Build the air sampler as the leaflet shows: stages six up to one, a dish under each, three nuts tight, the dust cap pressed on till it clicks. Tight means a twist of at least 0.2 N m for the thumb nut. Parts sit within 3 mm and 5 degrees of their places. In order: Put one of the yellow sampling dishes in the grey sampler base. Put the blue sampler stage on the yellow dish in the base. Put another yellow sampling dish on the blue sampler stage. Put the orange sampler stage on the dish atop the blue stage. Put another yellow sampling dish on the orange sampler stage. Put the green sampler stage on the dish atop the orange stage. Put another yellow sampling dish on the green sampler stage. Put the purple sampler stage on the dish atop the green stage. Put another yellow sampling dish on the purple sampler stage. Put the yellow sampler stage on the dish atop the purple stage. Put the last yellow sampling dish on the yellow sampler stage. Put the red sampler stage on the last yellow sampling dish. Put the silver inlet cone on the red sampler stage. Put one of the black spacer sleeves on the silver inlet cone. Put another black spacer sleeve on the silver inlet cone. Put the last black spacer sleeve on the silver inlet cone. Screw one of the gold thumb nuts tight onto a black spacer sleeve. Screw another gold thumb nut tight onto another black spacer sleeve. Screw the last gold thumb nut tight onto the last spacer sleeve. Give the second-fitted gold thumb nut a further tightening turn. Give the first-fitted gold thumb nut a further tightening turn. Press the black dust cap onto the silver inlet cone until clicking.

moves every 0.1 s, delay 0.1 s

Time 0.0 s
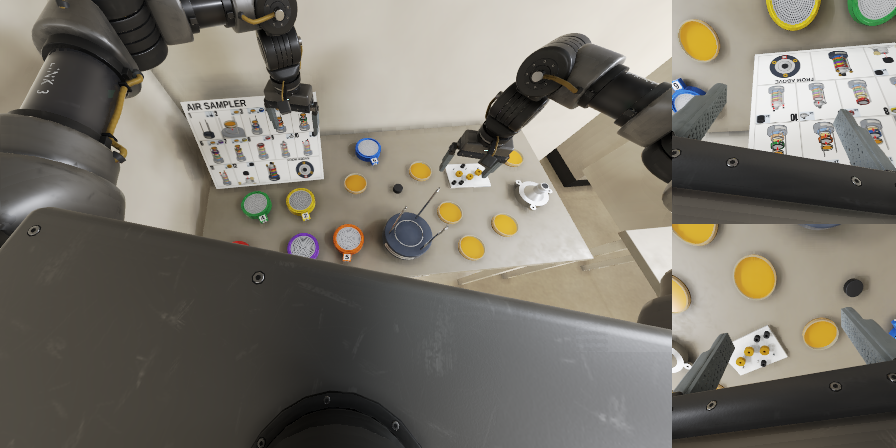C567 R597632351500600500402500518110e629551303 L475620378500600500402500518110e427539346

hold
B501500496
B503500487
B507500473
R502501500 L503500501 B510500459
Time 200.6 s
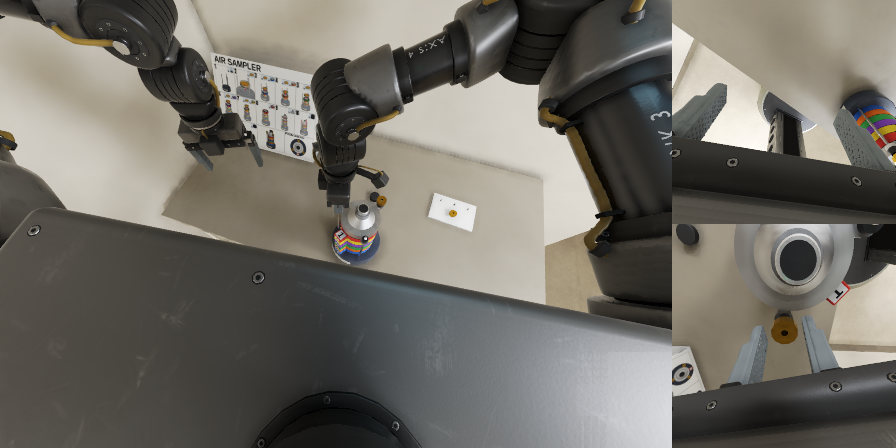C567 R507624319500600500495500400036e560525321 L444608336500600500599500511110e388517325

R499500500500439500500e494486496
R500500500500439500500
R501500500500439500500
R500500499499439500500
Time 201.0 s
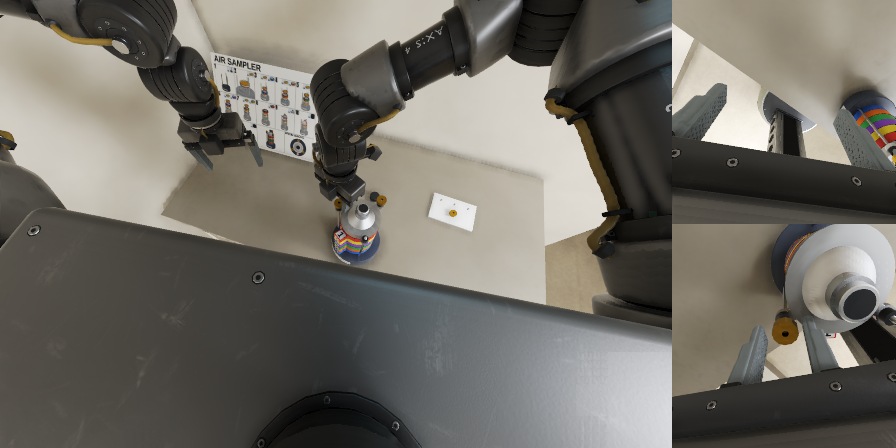C567 R507624319501600500578500438036e557519319 L444608336500600500599500511110e388517325

R501500499500440500500e499496499
R500499500500439501500
R501500501500439501500e503502501
R500500501500439500500
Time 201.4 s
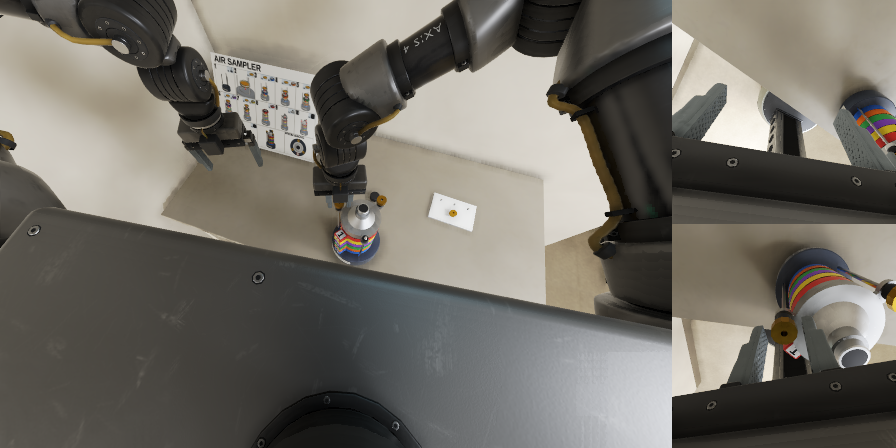C567 R507624319500600500599500516036e556517318 L444608336500600500599500511110e388517325

R500500500500439500500e501503501
R500500500500439500500
R500500499500439500500e500500500
R500500500500439500500e500500500
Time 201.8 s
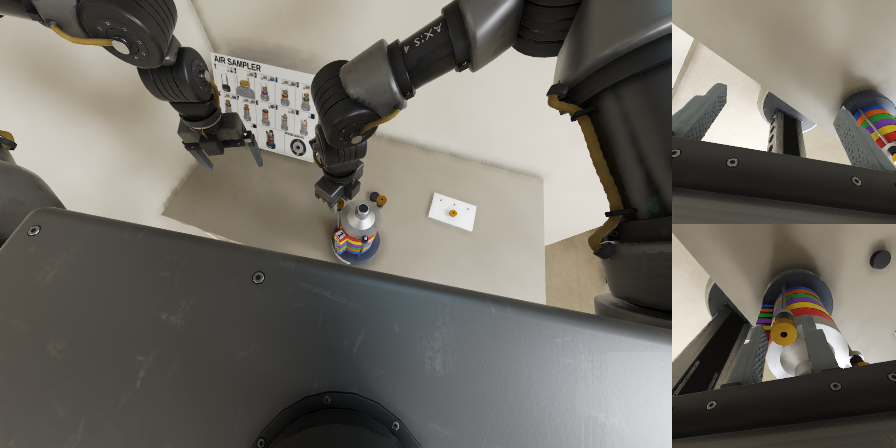C567 R507625319500600500555500584036e556517318 L444608336500600500599500511110e388517325

R500500500500438500500
R501500500500438500500e502503501
R500500500500439500500
R500500499499439500500e501503501
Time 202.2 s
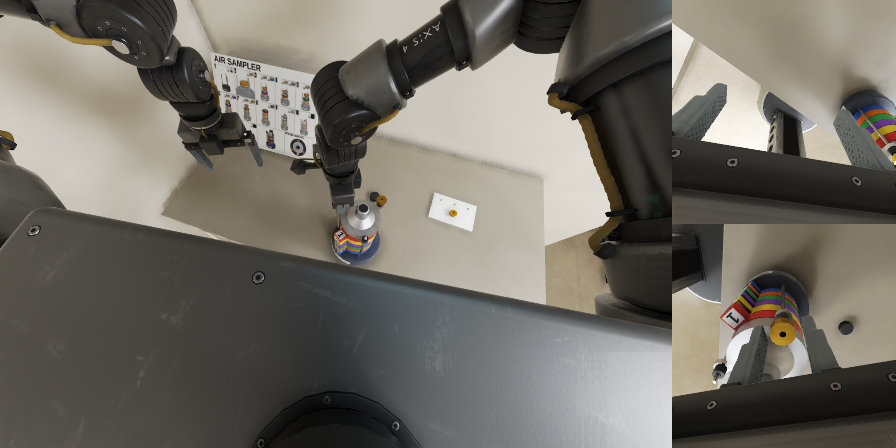C567 R507624319500600500474500597036e555516318 L444608336500600500599500511110e388517325

R500500500500438500500e500500500
R500500500500439500500
R501500500500439500500
R500500500500442500500
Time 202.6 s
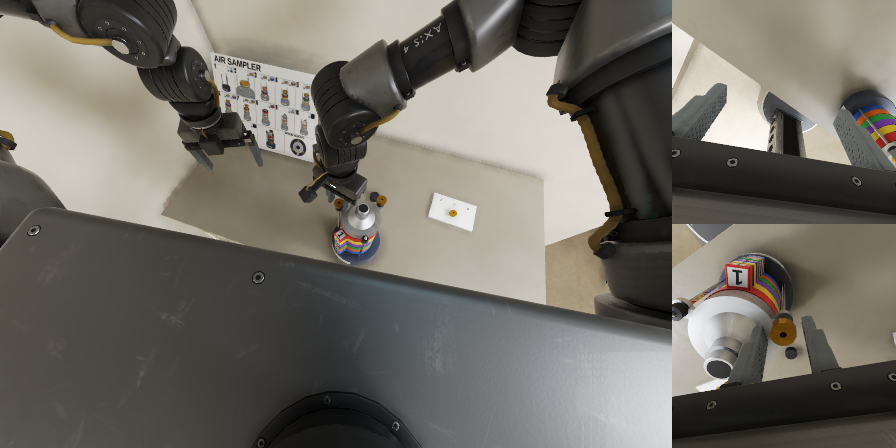C567 R507625319500600500411500546036e555516318 L444608336500600500599500511110e388517325

R500500499499462500500
R500500499500483500500
hold
R501500500500500500500
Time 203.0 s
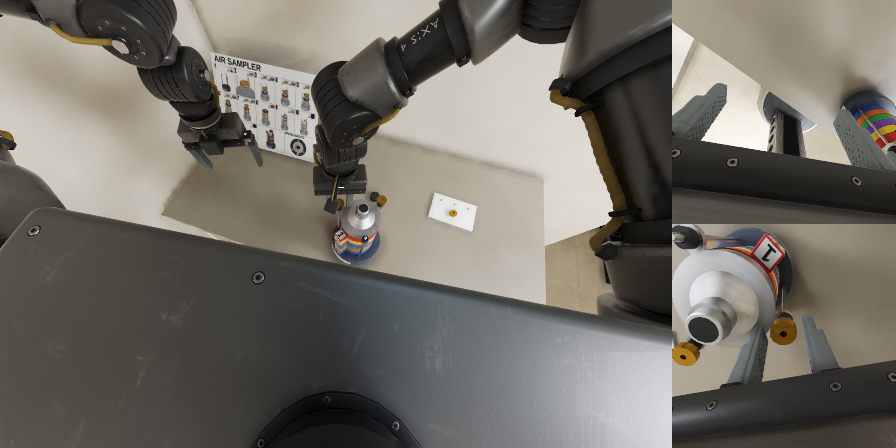C567 R507624319500600500400500494036e554513317 L444608336500600500599500511110e388517325

hold
R500500500
R500500500500500500464
hold
hold
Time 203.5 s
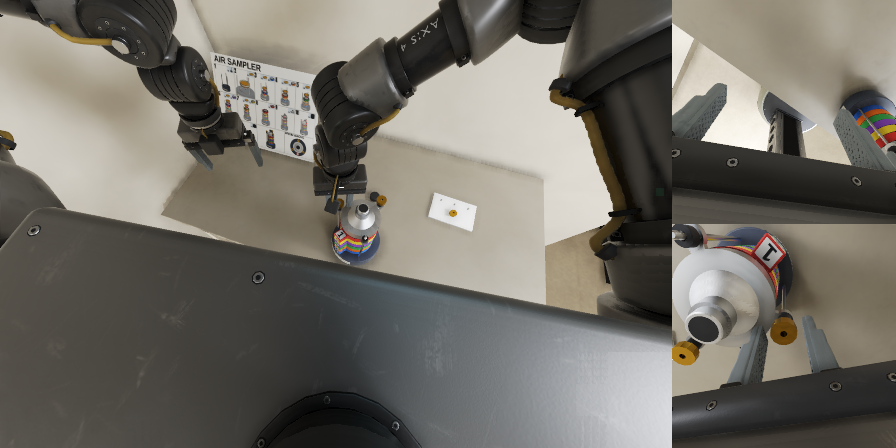C567 R507625319500600500400500493036e553514317 L444608336500600500599500511110e388517325

hold
R500500499
hold
R500500499500513500500
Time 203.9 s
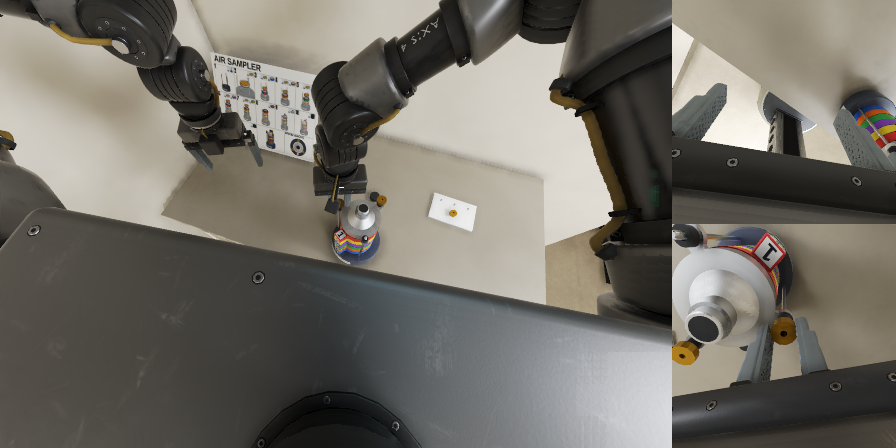C567 R507625319500600500400500493024e554513317 L444608336500600500599500511110e388517325

R500500499500535500500
R500500500500553500500
R500500500500559500500
R500500500500561500500
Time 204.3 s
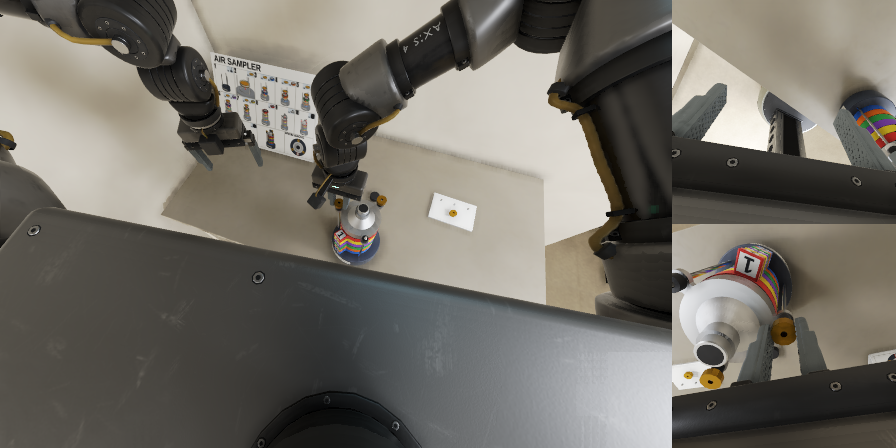C567 R507625319500600500409500541023e555516318 L444608336500600500599500511110e388517325

R500500500500561500500
R500500500500561500500e507511504
R500500500500561500500
R500500500500561500500
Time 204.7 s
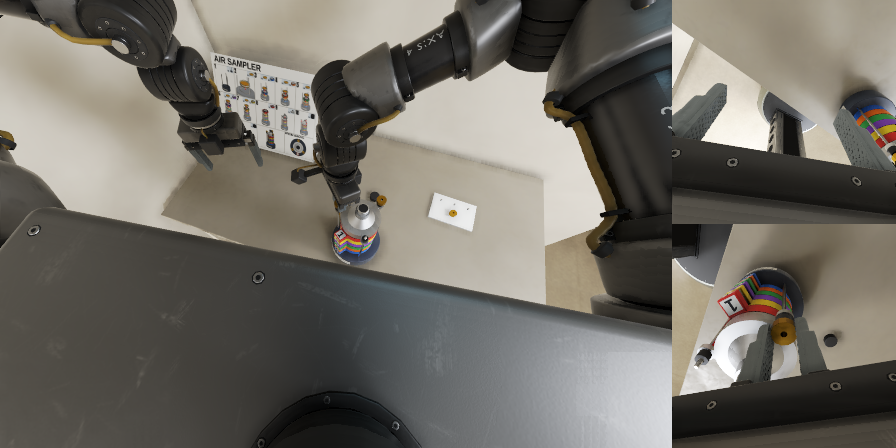C567 R507625319500600500469500595023e558522320 L444608336500600500599500511110e388517325

R500500500500562500500
R500500500500562500500
R500500500500561500500
R500500500500561500500e504511502
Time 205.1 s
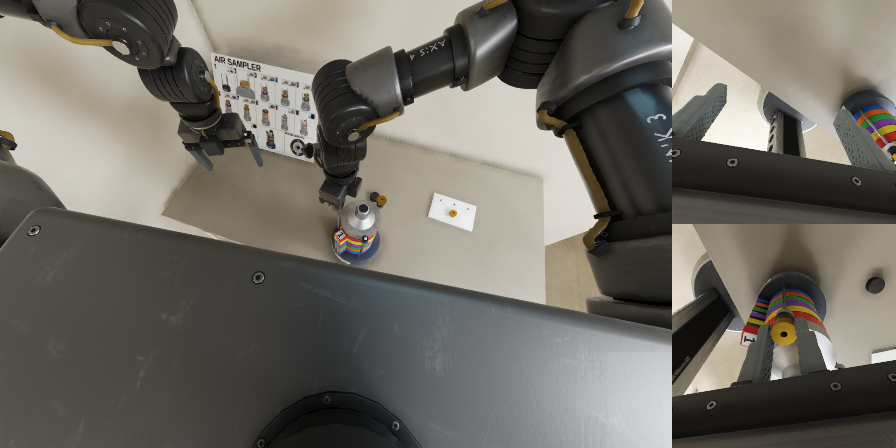C567 R507625319500600500550500587023e561527321 L444608336500600500599500511110e388517325

R500500500500561500500
R500500501500561500500
R500500501500561500500e500501500
R500500501500561499500
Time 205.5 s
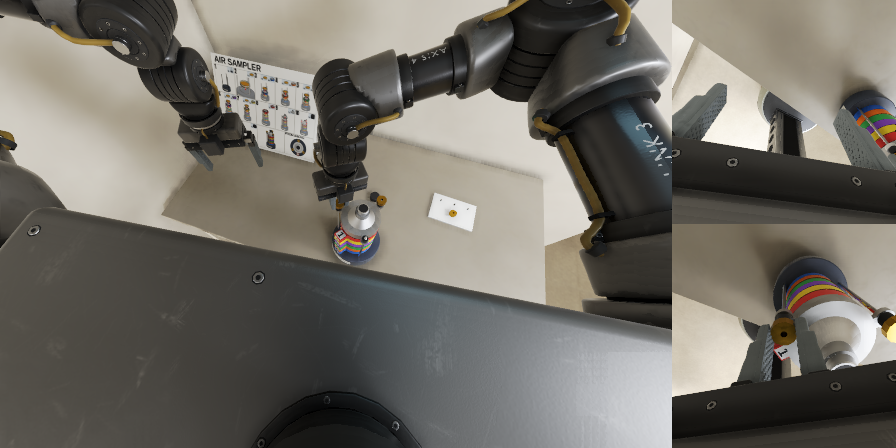C567 R507625319500600500598500522023e563532322 L444608336500600500599500511110e388517325

R500500501500561499500e499497500
R500500501500561500500e498496499
R500500501500562500500
R500500501500562499500e499497500
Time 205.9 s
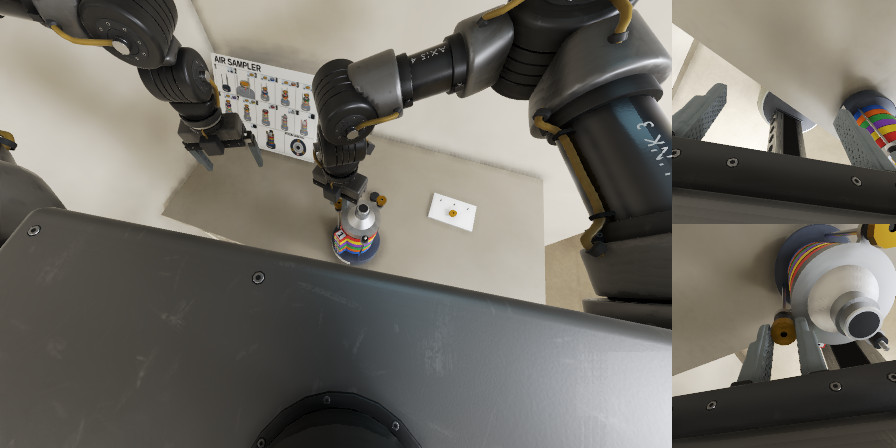C567 R507625319500600500582500442023e562531322 L444608336500600500599500511110e388517325

R500500501500562499500e499497500
R500500500500561499500
R500500500500562499500e499500500
R500500500500561500500e500499500
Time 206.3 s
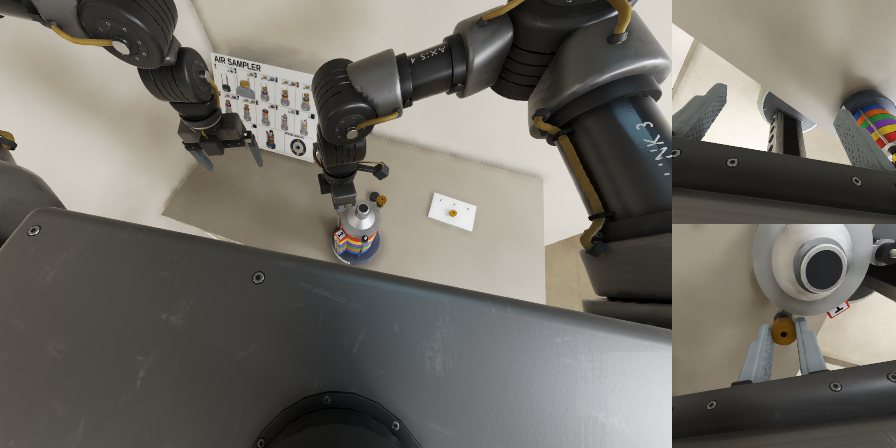C567 R507625319500600500512500401023e562531322 L444608336500600500599500511110e388517325

R500500500500561500500
R500500500500561500500e500501500
R500500500500561500500e498496499
R500500500500549500514
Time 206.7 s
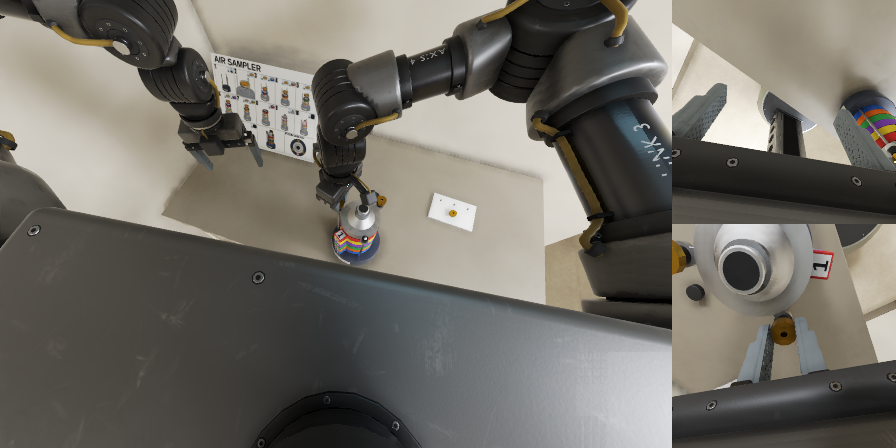C567 R507625319500600500435500424023e562532322 L444608336500600500599500511110e388517325

R500500500500527500513
hold
hold
R500500500500487500500
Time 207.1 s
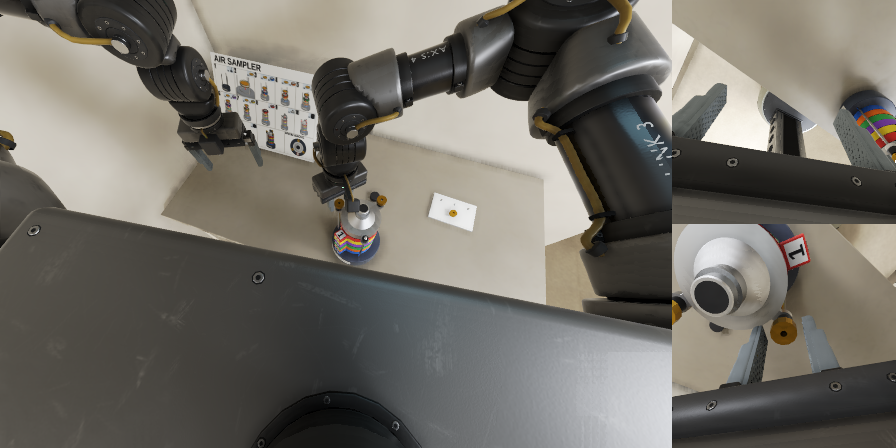C567 R507625319500600500413500451036e563531322 L444608336500600500599500511110e388517325

R500500500500465500500
R500500500500448500500
R501500499500441500500e496487498
R500500499500439500500
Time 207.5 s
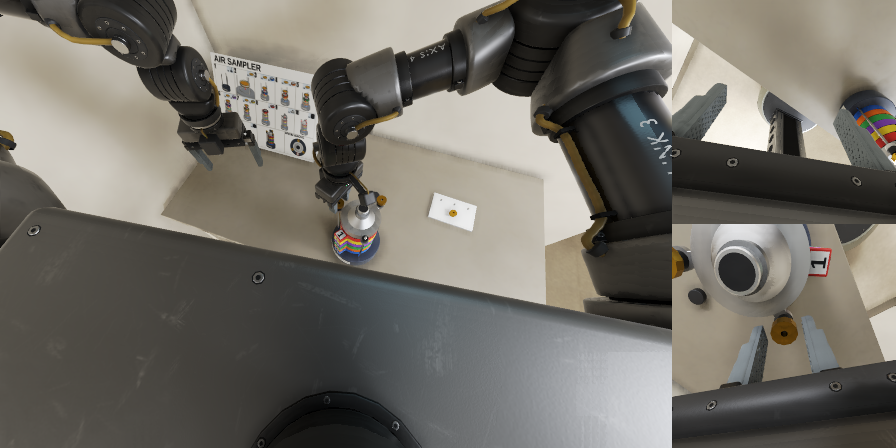C567 R507625319500600500447500415036e562530322 L444608336500600500599500511110e388517325

R500499500500438500500
R500500500500439500500e495486497
R501499500500439500500
R501500499500438500500
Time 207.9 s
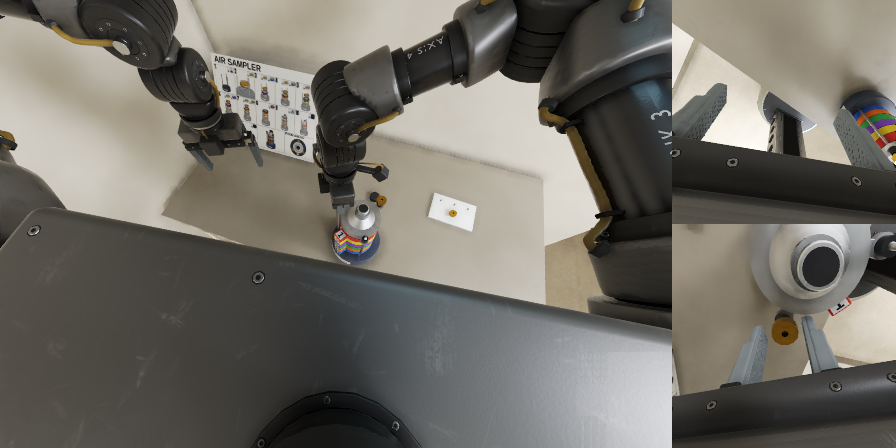C567 R507625319500600500527500404036e560525321 L444608336500600500599500511110e388517325

R500500499500438500500e493486496
R500500500500439500500
R500499500500439500500
R500499500500439500500e499496499
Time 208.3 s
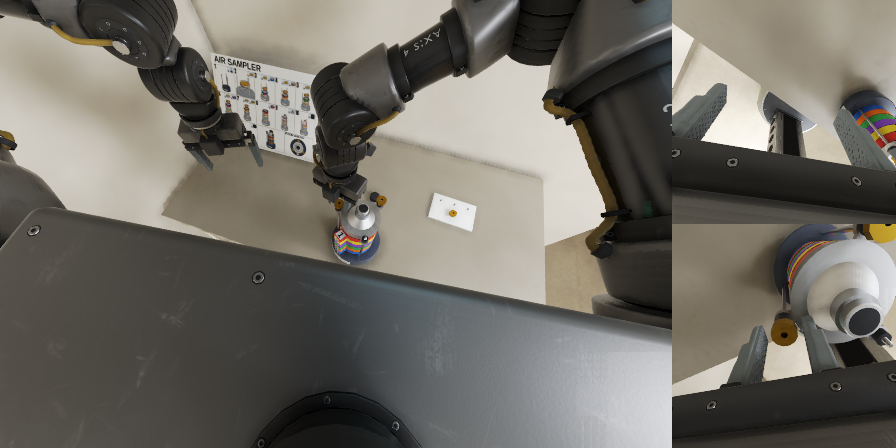C567 R507625319500600500590500456036e557519319 L444608336500600500599500511110e388517325

R500500500500439501500
R500500500500439501500e499498499
R501500500500439500500e499498499
R501500500500439500500
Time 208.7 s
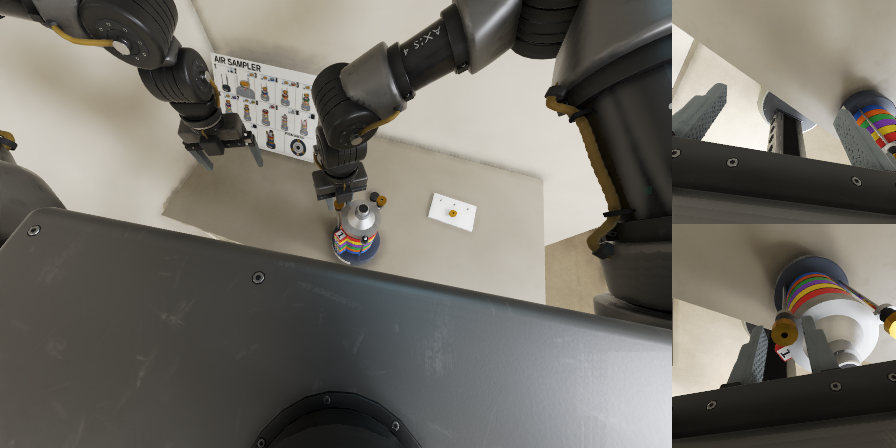C567 R507625319500600500593500536036e556517318 L444608336500600500599500511110e388517325

R500500500500439500500e502502501
R500499500500438500500
R500500500500438500500e502503501
R501500500500439500500
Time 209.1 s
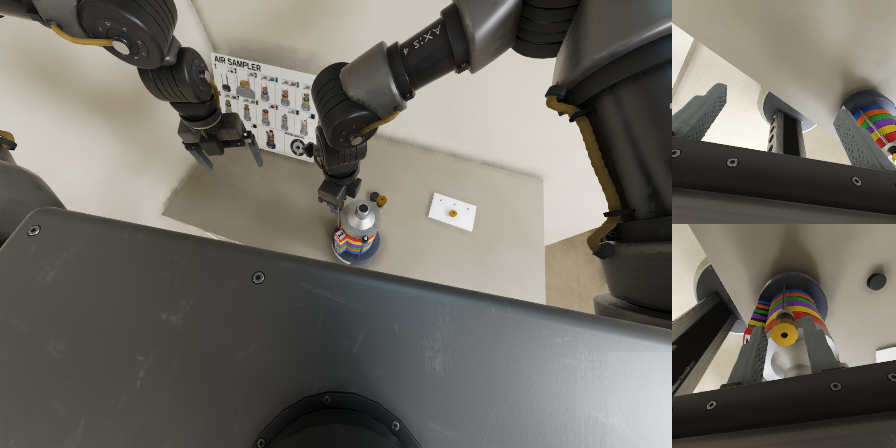C567 R507625319500600500535500594036e556517318 L444608336500600500599500511110e388517325

R500500500500439500500e501502501
R500499500500438500500e501501501
R500500500500438500500
R500500500500438500500e500501500
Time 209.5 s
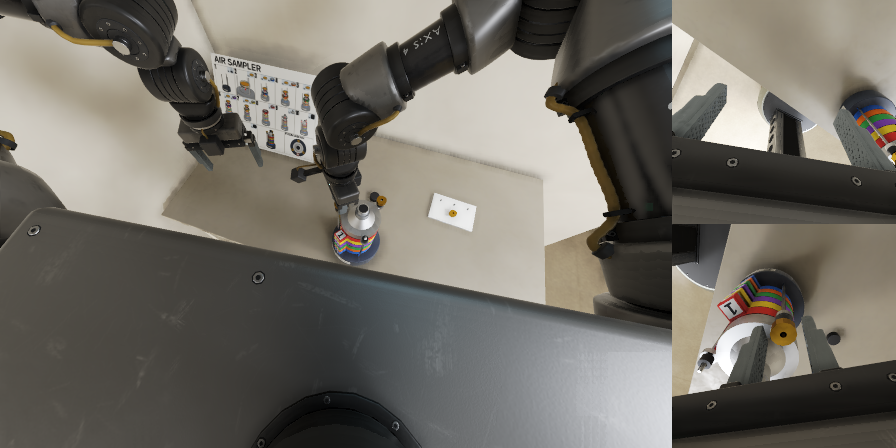C567 R507625319500600500455500589036e556518318 L444608336500600500599500511110e388517325

R500500500500438500500
R500500499499440500500
R501500500500439500500
R500500499500451500500
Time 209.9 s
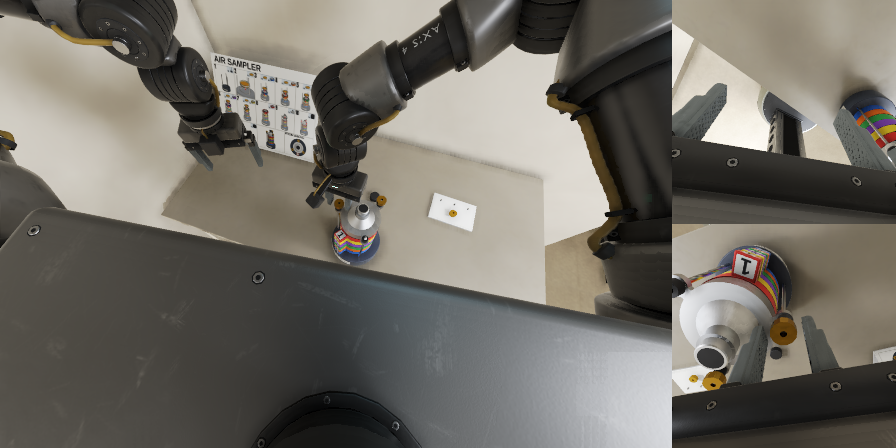C567 R507625319500600500404500527036e555516318 L444608336500600500599500511110e388517325

R500500499500473500500
hold
R501500500500499500500
hold
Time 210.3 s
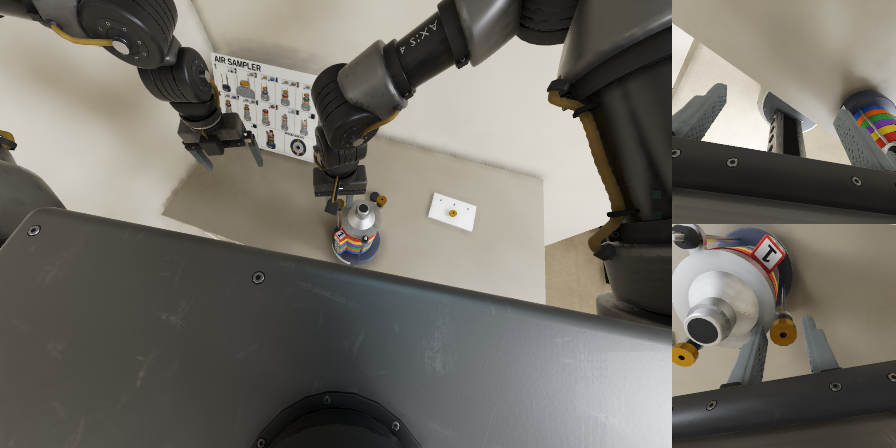C567 R507625319500600500400500493036e553514317 L444608336500600500599500511110e388517325

hold
R500500500500500500464
hold
hold
hold
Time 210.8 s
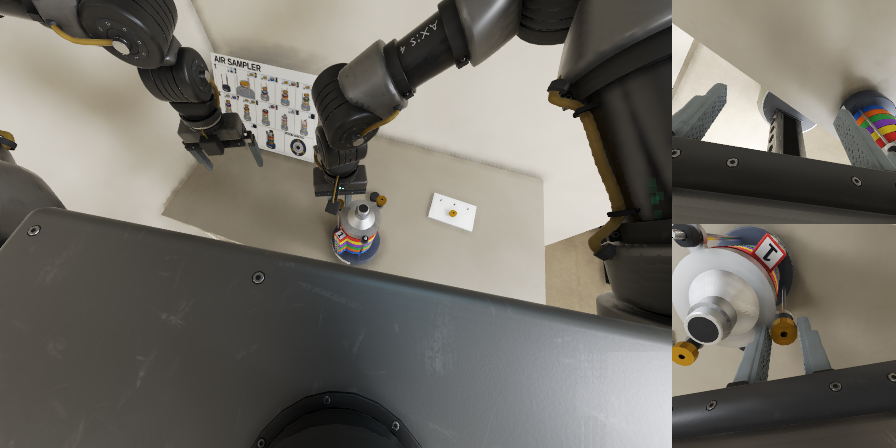C567 R507625319500600500400500492025e553514317 L444608336500600500599500511110e388517325

R500500500500504500500
R500500500500524500500
R500500500500545500500
R500500500500558500500
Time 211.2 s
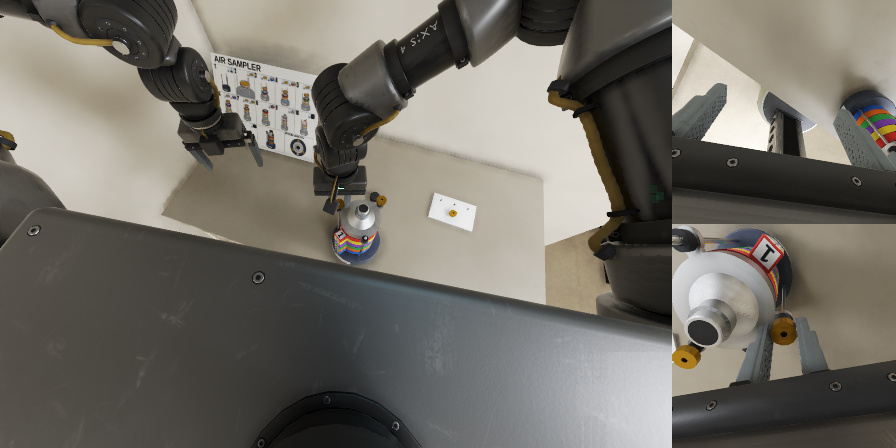C567 R507625319500600500400500503025e554514317 L444608336500600500599500511110e388517325

R500500500500561500500
R500500500500561500500
R500500500500561500500
R500500500500561500500
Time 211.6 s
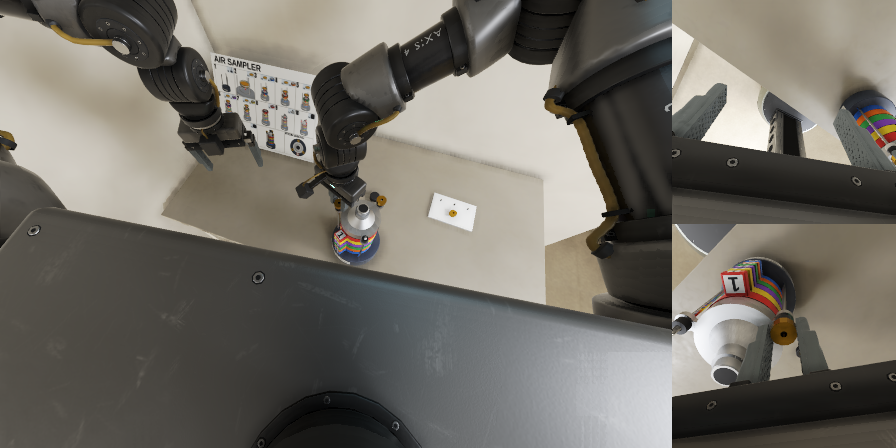C567 R507625319500600500433500574025e557520319 L444608336500600500599500511110e388517325

R500500500500561500500
R499500500500561500500e505511503
R499500500500562500500
R499500500500562500500
